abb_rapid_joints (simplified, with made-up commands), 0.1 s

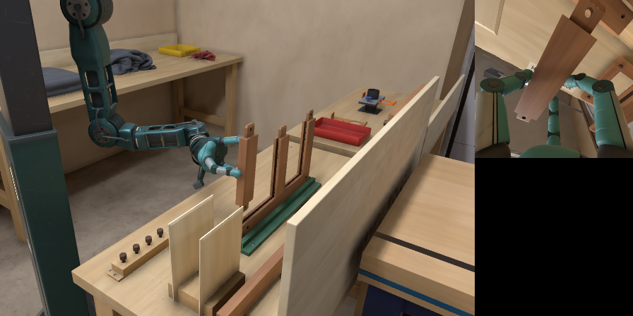R joints 40 -3 101 -87 -72 -9, 298 -421 988, 31 -95 -2, 95 31 -2, 52, tips 0 -47 153, 24 14 150, -24 14 150. Torso joints 701. Base. Camera -242 -1106 1422, 54 73 -43, 81 -58 3
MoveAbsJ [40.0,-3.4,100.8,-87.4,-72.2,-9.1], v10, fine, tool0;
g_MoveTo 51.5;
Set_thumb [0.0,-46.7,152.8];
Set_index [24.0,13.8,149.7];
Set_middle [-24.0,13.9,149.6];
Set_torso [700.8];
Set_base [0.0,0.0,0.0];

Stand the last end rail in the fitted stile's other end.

MoveAbsJ [40.2,-3.1,97.2,-88.7,-72.1,-4.8], v150, fine, tool0;
g_MoveTo 36.8;
Set_thumb [0.0,-23.8,147.7];
Set_index [14.6,7.8,146.0];
Set_middle [-13.9,8.3,145.8];
